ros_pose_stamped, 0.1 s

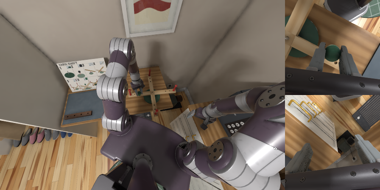R 325 -229 244, -1 1 -100, 0 100 1, 94. L 383 226 167, -21 -25 -95, -77 64 1, 32. Base. Camera 35 28 880, 43 20 -88, 42 -91 -1
right_pose: {position: {x: 0.3252, y: -0.2288, z: 0.2445}, orientation: {x: 0.001, y: -1.000, z: -0.006, w: 0.004}}
right_gripper: {position: 0.0940}
left_pose: {position: {x: 0.3825, y: 0.2256, z: 0.1667}, orientation: {x: 0.417, y: -0.894, z: 0.067, w: 0.150}}
left_gripper: {position: 0.0323}
base: {forward: 0.0000, left: 0.0000, turn_left: 0.000}

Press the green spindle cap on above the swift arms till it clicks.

right_pose: {position: {x: 0.3254, y: -0.2287, z: 0.2444}, orientation: {x: 0.001, y: -1.000, z: -0.006, w: 0.004}}
left_pose: {position: {x: 0.4237, y: 0.1877, z: 0.1680}, orientation: {x: 0.422, y: -0.895, z: 0.067, w: 0.129}}
left_gripper: {position: 0.0225}
base: {forward: 0.0000, left: 0.0000, turn_left: -0.001}
